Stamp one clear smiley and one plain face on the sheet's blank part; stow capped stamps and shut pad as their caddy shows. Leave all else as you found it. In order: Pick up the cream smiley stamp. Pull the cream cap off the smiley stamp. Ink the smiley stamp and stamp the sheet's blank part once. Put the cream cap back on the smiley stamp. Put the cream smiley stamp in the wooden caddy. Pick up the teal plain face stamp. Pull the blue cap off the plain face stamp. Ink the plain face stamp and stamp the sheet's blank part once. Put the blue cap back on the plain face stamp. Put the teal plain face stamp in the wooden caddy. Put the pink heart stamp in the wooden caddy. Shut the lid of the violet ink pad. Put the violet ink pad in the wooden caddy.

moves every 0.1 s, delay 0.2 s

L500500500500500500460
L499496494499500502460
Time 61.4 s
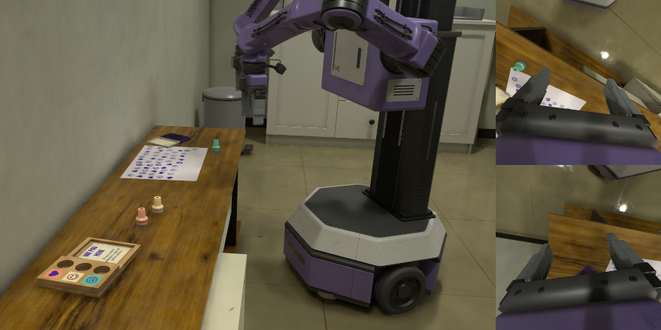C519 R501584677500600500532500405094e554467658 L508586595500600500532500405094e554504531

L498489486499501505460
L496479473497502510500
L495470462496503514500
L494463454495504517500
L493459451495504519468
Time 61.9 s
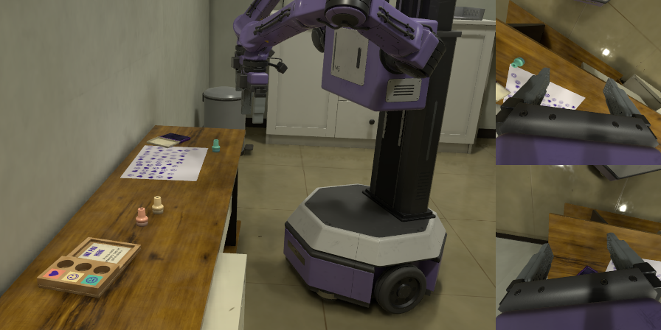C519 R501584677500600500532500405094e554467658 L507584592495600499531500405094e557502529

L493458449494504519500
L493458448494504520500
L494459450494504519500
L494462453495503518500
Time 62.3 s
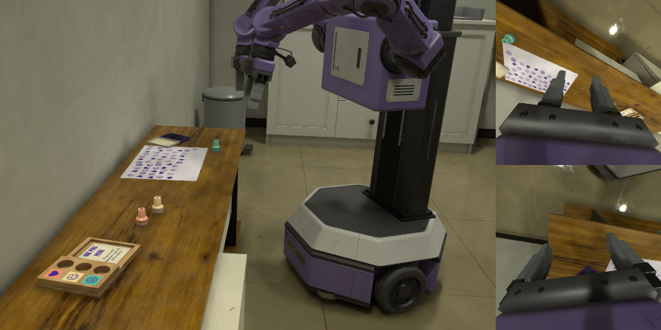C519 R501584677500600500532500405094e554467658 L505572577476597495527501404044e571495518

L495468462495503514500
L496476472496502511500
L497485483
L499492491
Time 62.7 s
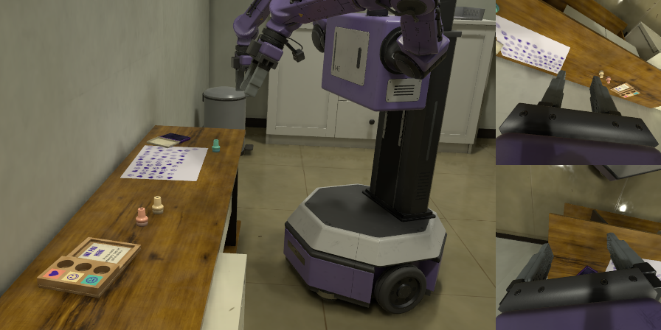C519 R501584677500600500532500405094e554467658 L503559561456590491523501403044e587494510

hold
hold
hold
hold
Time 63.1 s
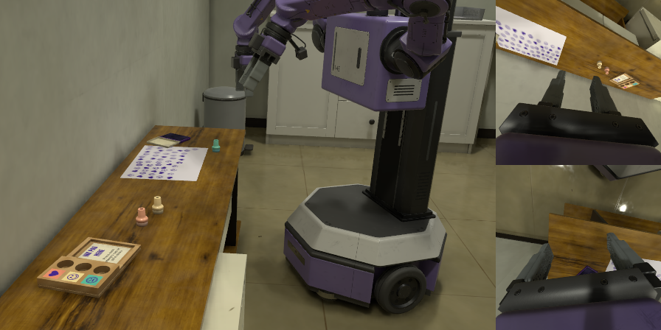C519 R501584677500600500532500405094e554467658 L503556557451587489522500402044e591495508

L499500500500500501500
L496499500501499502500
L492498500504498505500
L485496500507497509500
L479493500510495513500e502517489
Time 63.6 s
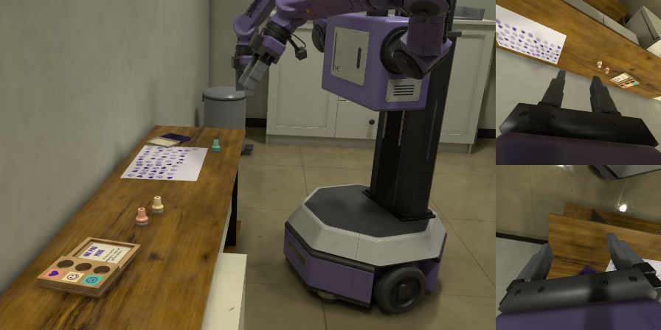C519 R501584677500600500532500405094e554467658 L502555557450586489522501402044e591495508

L473490499513494517500e502522487
L468487498517492521500e504526485
L465483495520492524500e507530483
L465478491524491526500e510534483
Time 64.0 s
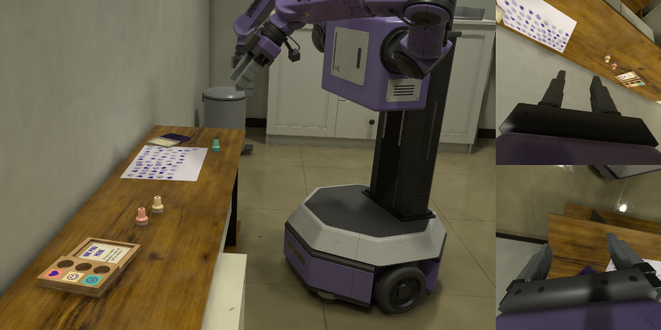C519 R501584677500600500532500405094e554467658 L495553557439579496526515405044e591499505

L466474486527491528500e514538482
L469471480529491530500e520540482
L474470474531492530500e523542484
L482470469531494530500
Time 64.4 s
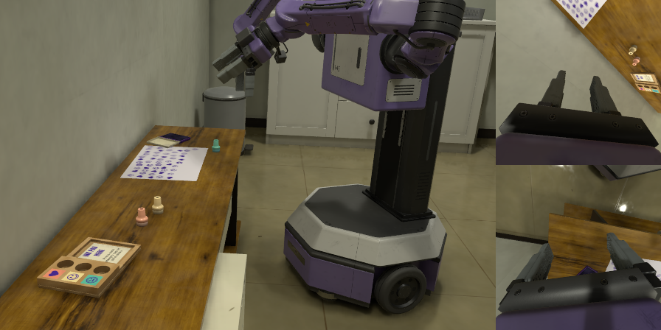C519 R501584677500600500532500405094e554467658 L484546554419559506527546415044e594509500

L492472464530496528500
L502478460528499526500
L513486459525503522500
L523498460522506517500
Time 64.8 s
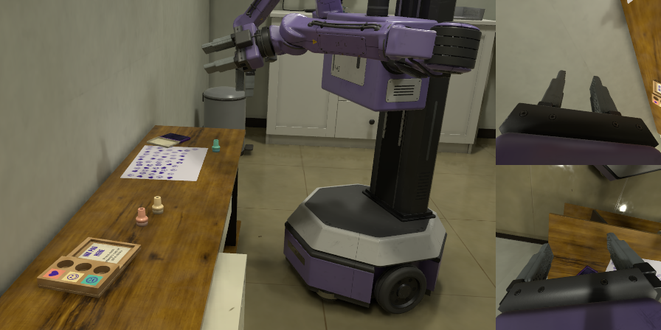C519 R501584677500600500532500405094e554467658 L478537544405527514512578438044e602522495

L533510462517509510500
L540525465512511502500
L547539468507512493500
L553553470503512485500
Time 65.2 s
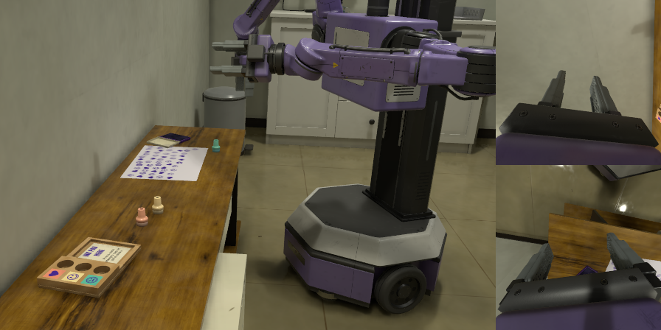C519 R501584677500600500532500405094e554467658 L485536532403505524494591458044e617532494

L559567470500510475500
L566578468497507467500
L573583463494503460500e540477518
L580583457491499455500e536470519
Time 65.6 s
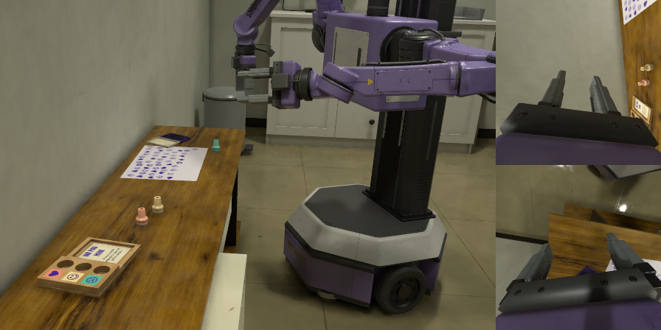C519 R501584677500600500532500405094e554467658 L502553522409518536503593462044e633533497

L586578450489495453500e529465519
L590570445487491452500e524464519
L592558441485487453500e517464518
L591544440483485455500e512465517
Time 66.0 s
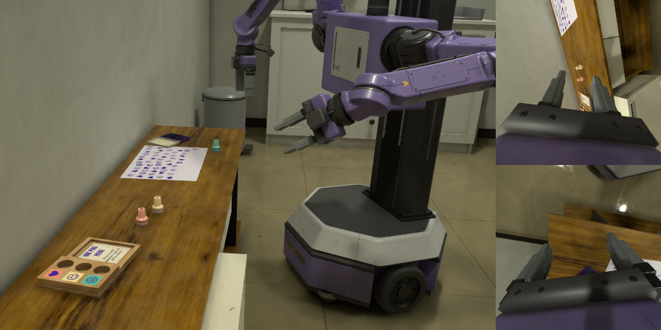C519 R501584677500600500532500405094e554467658 L527579509427561532545577455044e646525503

L588531441482483459500e508467516
L581518445482484464500e505470514
L571508451482485469500e502473512
L559500458484487474500
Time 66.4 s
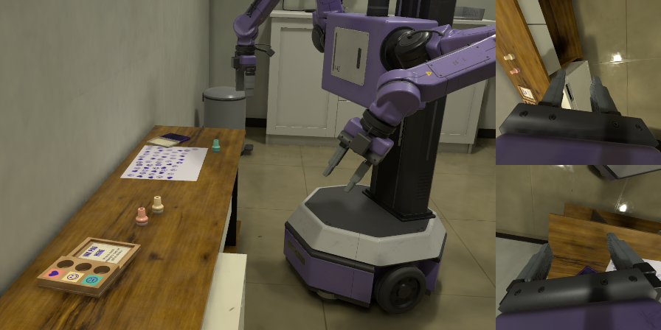C519 R501584677500600500532500405094e554467658 L556593490461592509581539455044e651514509

L546496466486489480500
L534495475489492486500
L521496484493495491500
L511498492
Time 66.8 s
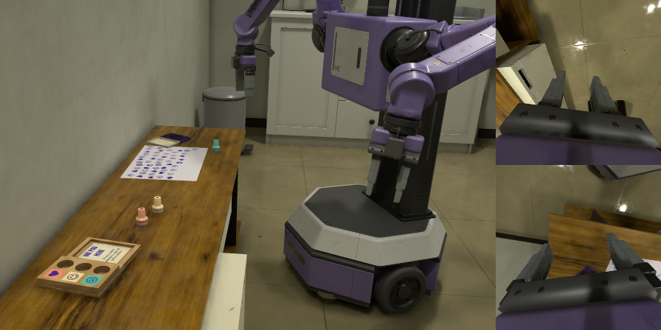C519 R501584677500600500532500405094e554467658 L574593477488599489593507464044e652506513

hold
hold
hold
hold
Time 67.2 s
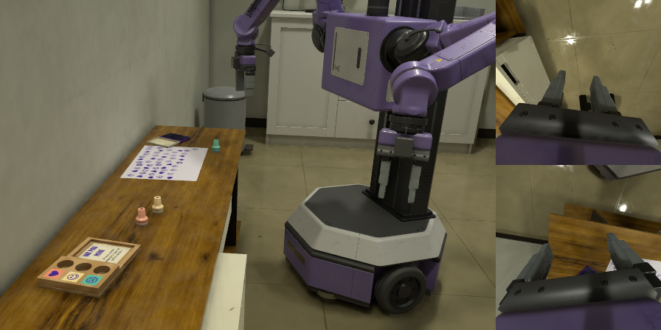C519 R501584677500600500532500405094e554467658 L578593474494599484594500467044e652504514

B500500504
B500500515
B500500530
L501500500 B500500545
R500500499 B500500557
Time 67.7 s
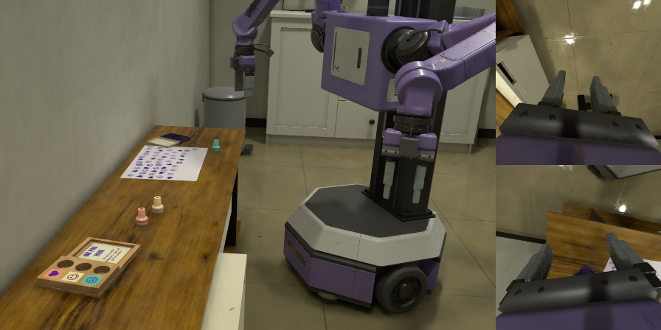C519 R500584674500600500535500406094e553467657 L582593473495599484595500469044e653504514

L502499500 B500500566
R500500499 B500500573
L501500500500499500500 B500500577
R500499499 B500500577
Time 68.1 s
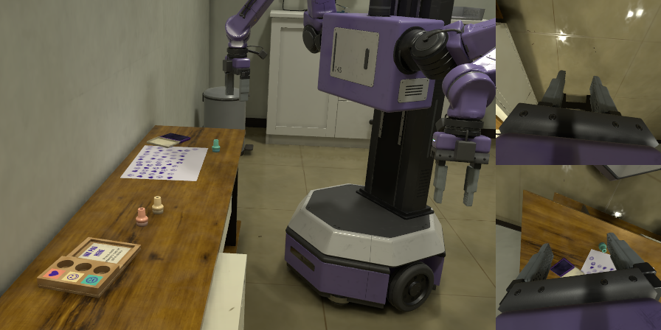C519 R494584656500600500550500413094e550467649 L609593471497599483599500485044e670504523

L500500500 B500500574
B500500567
B500500559
R500500501 B500500547
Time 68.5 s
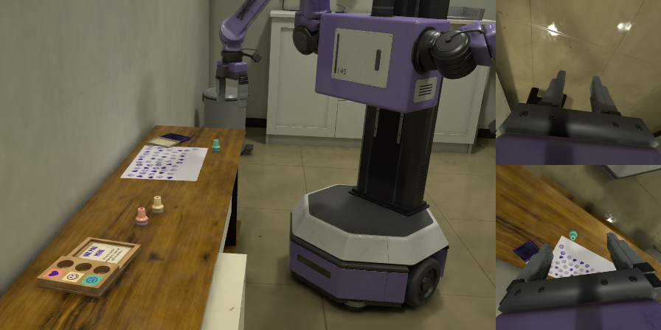C519 R491584630500600500567500426094e548467635 L644593475501599483600500508044e692504539

L499500500 B500500533
B500500518
R499501501 L498500499 B504500506
R499501501 B515500500
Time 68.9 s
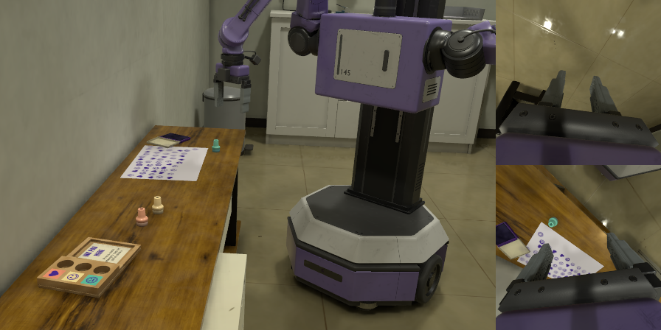C519 R492584616500600500576500435094e548467627 L663593481503599483598500520044e705504552

R499501501 L498500499500501499500 B531500499
B546500499
B555500499
L500500500500500500500 B558500499
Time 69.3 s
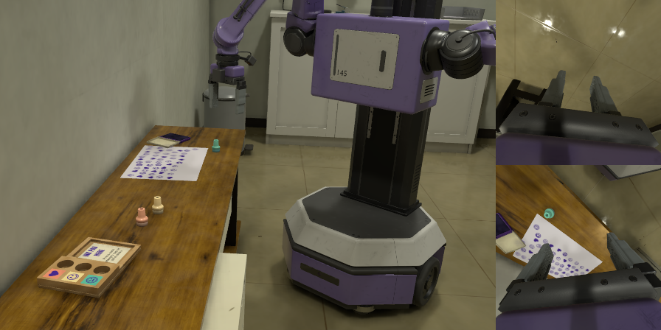C519 R487584609500600500576500435094e544467622 L658592475503598483598500520044e701504548

B554500500
B545500500
B532500500
B515500500
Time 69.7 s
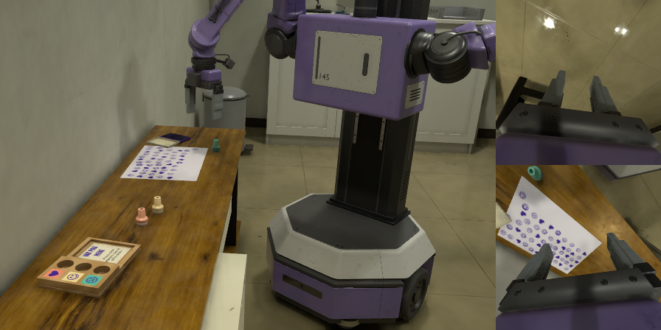C519 R472585592500600500576500435094e529467605 L643593457504599483598500520044e687504531

B503500497
L501499501 B498500490
B499500481
B500500473
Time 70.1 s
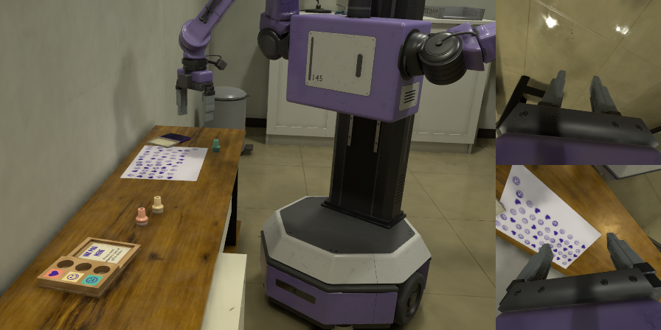C519 R468584588500600500576500435094e523467598 L638592453503598483598500520044e681504524

L498500499 B501500465
R500500501 B500500457
R500500501 B500500450
B500500444
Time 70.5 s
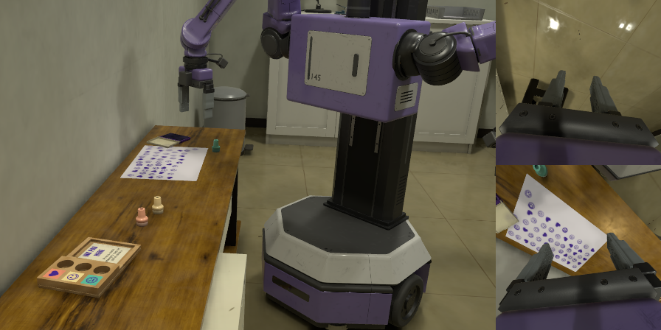C519 R467584598500600500570500429094e523467603 L625593448502598483599500511044e675504518

B500500438
L499500500 B500500432
R500500501 B500500427
B500500422
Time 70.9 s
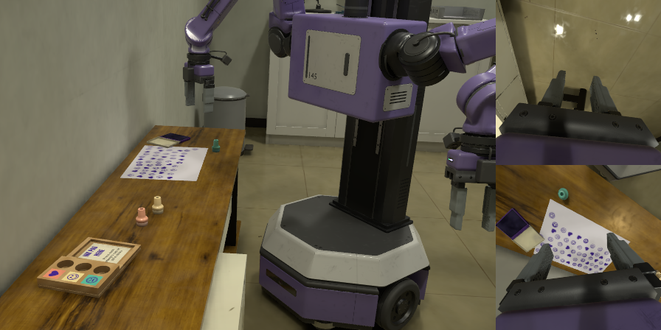C519 R468584617500600500557500418094e524467612 L599593444499599483600500495044e661504504

B500500419
B500500416
B500500414
B500500412
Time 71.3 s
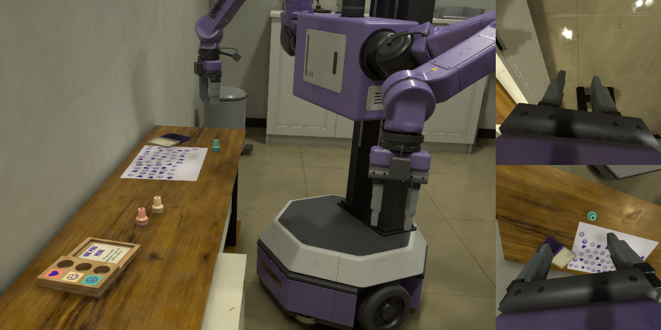C519 R475584643500600500538500407094e528467625 L563593444495599483596500473044e637504489

B500500412
B500500413
B500500414
B500500415
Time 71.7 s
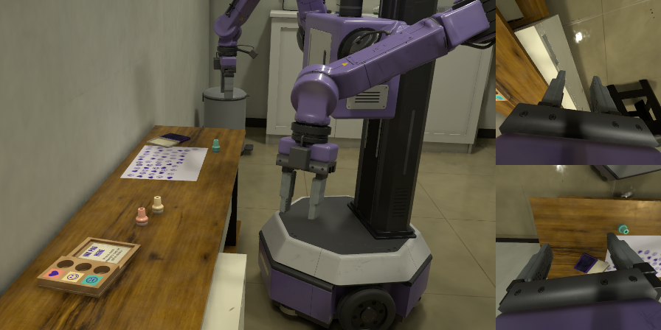C519 R488584669500600500513500401094e535467638 L524593454491599485586500449044e608504480

B500500417
B500500421
B500500426
B500500431
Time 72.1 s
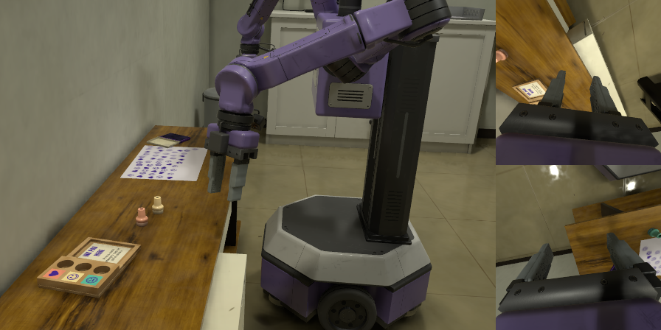C519 R507584690500600500489500401094e545467649 L490593473488599488572500430044e577504477

B500500436
B500500442
B500500448
B500500455
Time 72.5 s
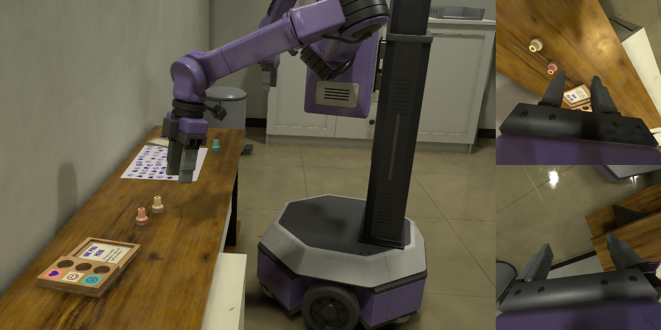C519 R526584703500600500470500405094e556467656 L467593494486599490557500418044e552504481

B500500463
R499500500 L501500499 B500500471
B500500479
R499500499 B500500487
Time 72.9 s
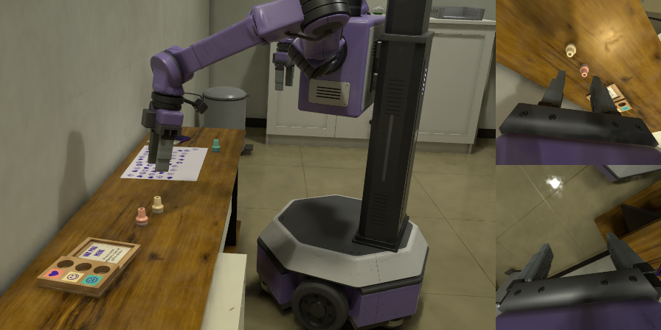C519 R539584710500600500458500409094e563467659 L455593509485598492546500411044e536504487

R499500499 L501500499
hold
hold
hold
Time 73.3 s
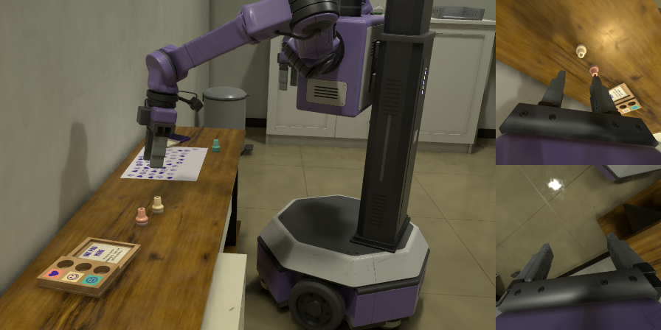C519 R542584711500600500456500410094e566467660 L452593513484598493543500410044e531504489

R498500500500500501460 L500503500500500501500
R486501498501499506460 L502517500498500505500
R472502496503497512468 L504534501495500509500
R459504494504496518500 L505545502494500512500
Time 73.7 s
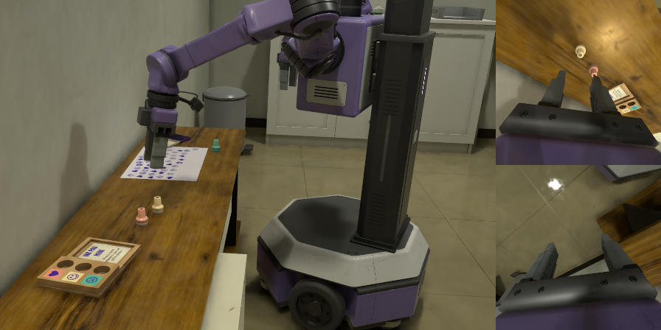C519 R541584711500600500456500410061e565467660 L452593513484598492543500410044e532504489

R452504493505495521500 L504546503494500513500
R448504492505494523500 L503533503
R446504492506494524500 L502518502
R446503492506494525500
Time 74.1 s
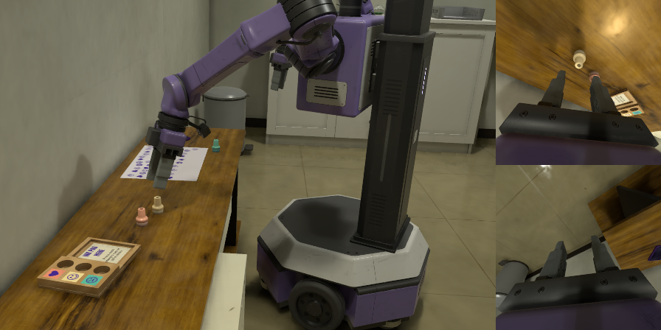C519 R529586709482598504460496408044e569465665 L453606513472595486544500410044e530506488

R447503491506495525500
R448503490506495524500 L500500500
R448502489506494524500
R448502487506494524500
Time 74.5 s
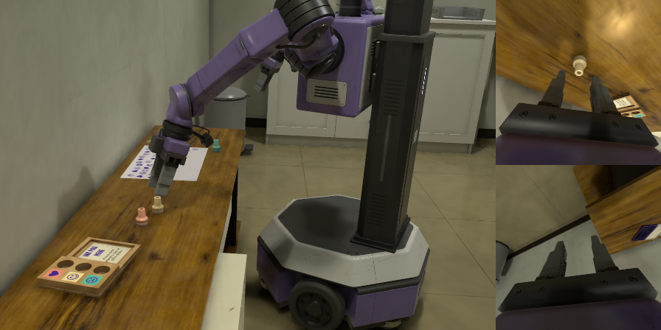C519 R512587706456590507468492406044e577466685 L454609513470594486543500410044e529507488

R448501485505495525500
R450501482505495526500
R452501479505495526500
R455502475506495526500e477562536
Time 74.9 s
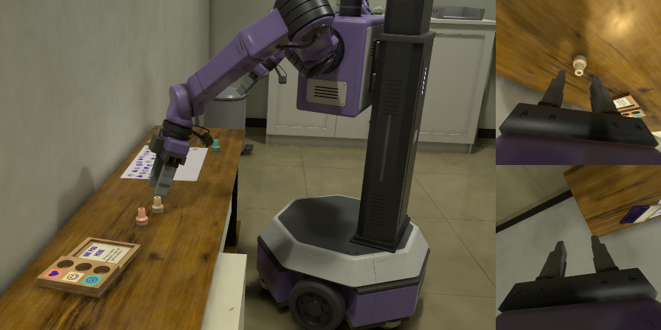C519 R495588701435575509477491403044e582480714 L454609513470594486543500410044e529507488

R458502471506495526500
R463503466505494526500
R468503461505494525500
R475504456505493525500
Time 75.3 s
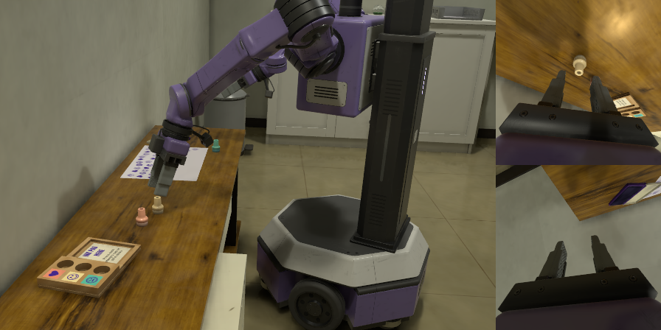C519 R481589694416554509484492402044e576499726 L453609513470594485543500410044e529507488

R480504453505494525500
R487505450505493525500e453544485
R492505450505493525500e456546482
R496509454505494524500
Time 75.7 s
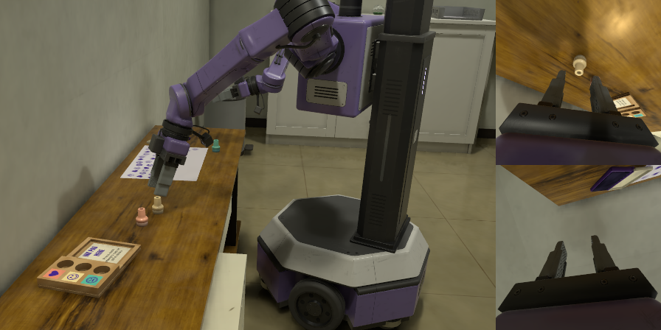C519 R473590681405529506492495400044e561512726 L453609513470594485543500410044e529507488

R499512461504495521500
R500511474503496515500
R501507486
hold
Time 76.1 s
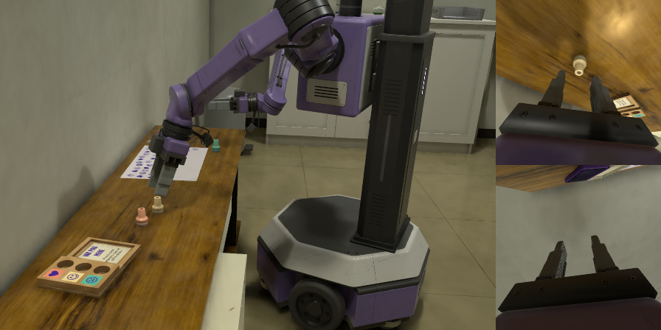C519 R471593667400505501499499400044e548527720 L453609513470594485543500410044e529507488

hold
hold
hold
L500511501
L500521501
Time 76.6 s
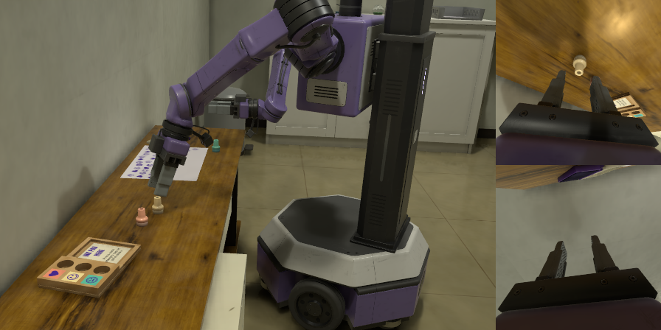C519 R471594664400500499501500400044e545532717 L453609513470594485543500410044e529507488

L500525501
L500521500
L500512500
L500506500
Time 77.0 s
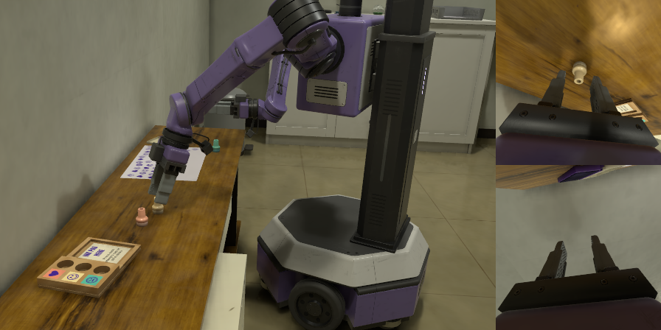C519 R471594664400500499501500400044e545532717 L453615513470594485543500410044e526510488

hold
hold
hold
L500500500500500501460
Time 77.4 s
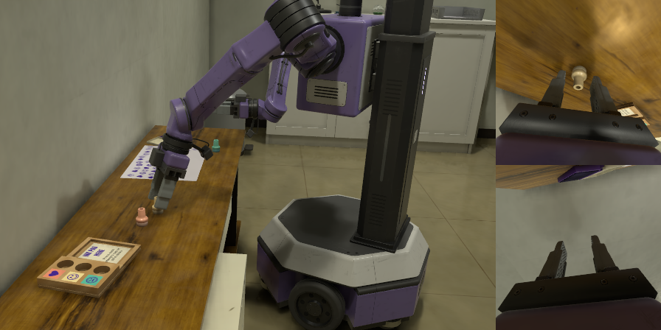C519 R471594664400500499501500400044e545532717 L453617513470594485543500410044e525511487

L500500500500500501460
L500500500500500500461
L500500500
hold
hold
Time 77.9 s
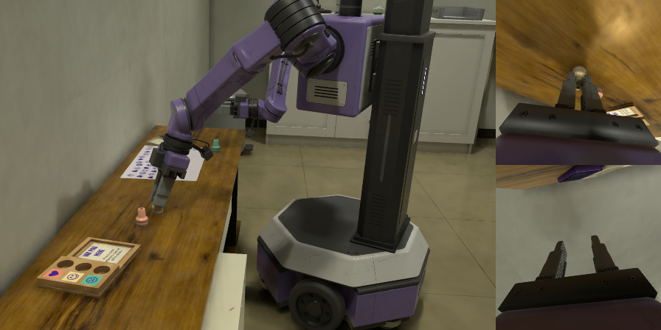C519 R471594664400500499501500400044e545532717 L453617513469594485543500410015e525511487

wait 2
L500490504500501500500
L499480510500502500500
L496474527500505500500e501495502
L493475545500507500500e490503502
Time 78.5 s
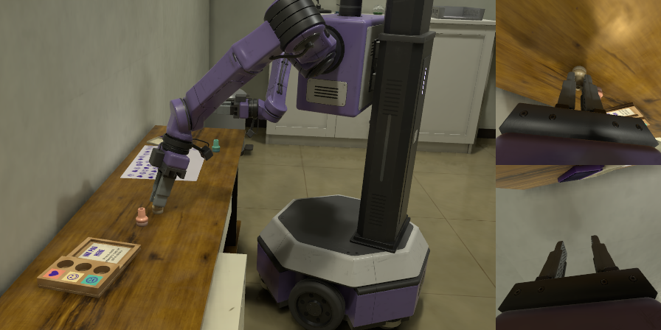C519 R471594664400500499501500400044e545532717 L453617513470594486543500410015e525511487

L491480560500509500500
L490483568500510500500
L491484571500510500500
L491484573500510501500
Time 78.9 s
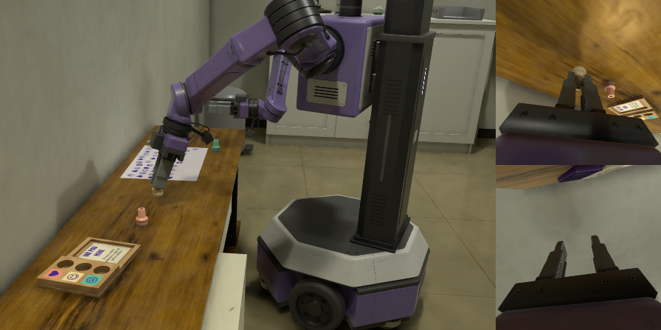C519 R471594664400500499501500400044e545532717 L451609525469594487537500407015e523511488

L493484573500510501500
L495484573500511501500
L498483573500511500500
L500483573500511500500
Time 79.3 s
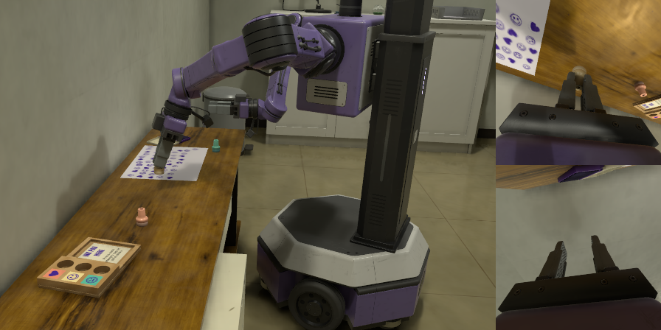C519 R471594664400500499501500400044e545532717 L449604548467594491527500404015e512523489

L502483573500511500500
L505483573500511500500
L508483573500510501500
L510483573500510501500
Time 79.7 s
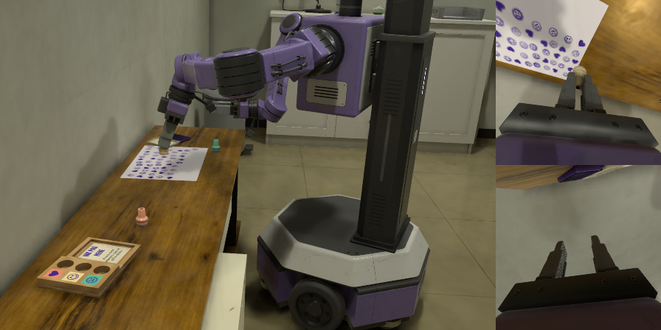C519 R471594664400500499501500400044e545532717 L448599571467594495515500401015e498539497

L513482572500511501500e462528558
L515482572501511500500e466522561
L518482571501511500500e470516563
L520482570501510500500e474510565
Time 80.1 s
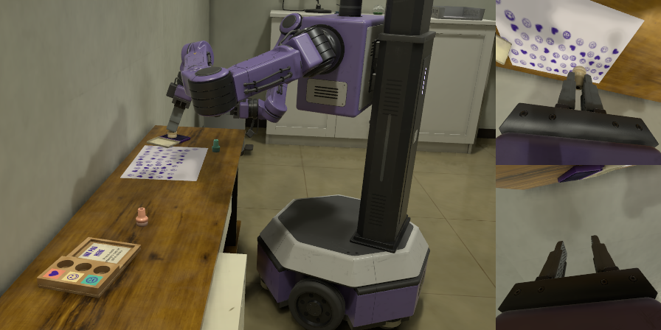C519 R471594664400500499501500400044e545532717 L451594594466594498504499400015e484551513

L523483569500511500500e477503566
L525483568500511500500e481497566
L528483568500511500500e485493566
L530482567501510500500e490491565
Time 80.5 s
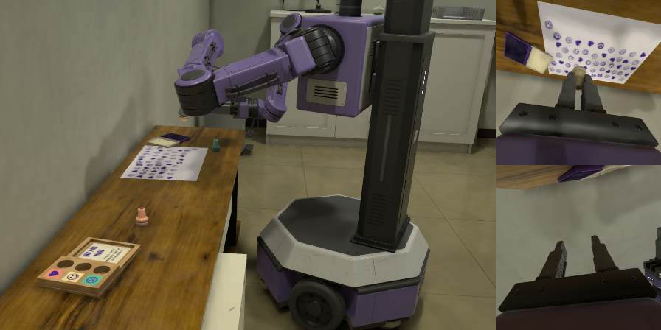C519 R471594664400500499501500400044e545532717 L457588617466594503492500400015e475555534

L532482566501510500500e495490565
L532483565501511500500e501492566
L529486565500511500500e506494564
L525490563500510500500e511498561
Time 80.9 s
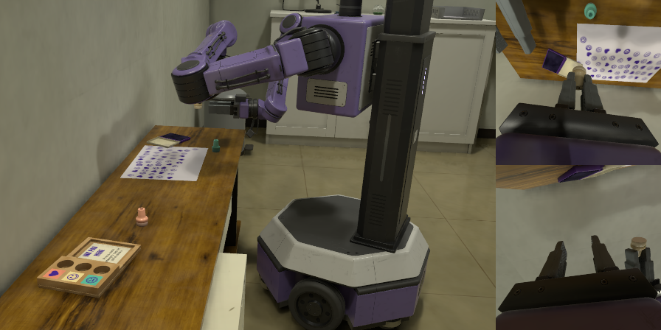C519 R471594664400500499501500400044e545532717 L466583638467594506481500402015e470552555

L518501553501508500500
L512511540501507500500
L506520523
L502523511
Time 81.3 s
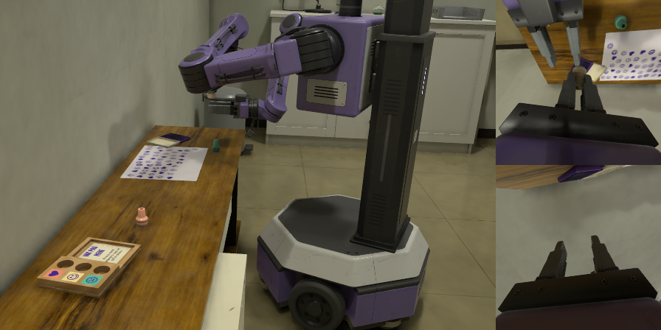C519 R471594664400500499501500400044e545532717 L474579658468594509470499405015e473551575

L500519503e505516499
hold
hold
hold
